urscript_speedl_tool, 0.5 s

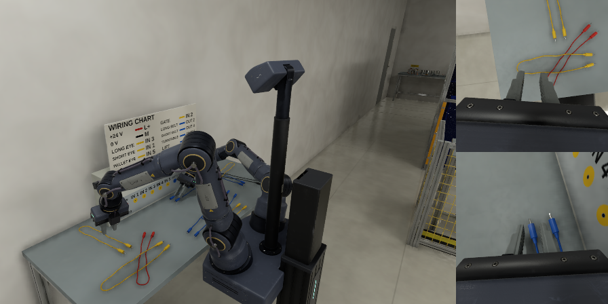R -269 855 1479, -46 71 -54, -76 0 65, 25. L -406 637 860, -26 93 27, 74 0 68, 26. Base. Camera 890, 1 37 93, 100 -2 0

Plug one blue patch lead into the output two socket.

speedl(in_tool([-0.019, 0.001, 0.022, 0.00, 0.00, 0.01]), a=5) # right
rq_move(196) # right
speedl(in_tool([0.000, 0.000, 0.000, 0.00, 0.00, 0.00]), a=5) # left
rq_move(195) # left
set_base([0.000, 0.000, 0.000])
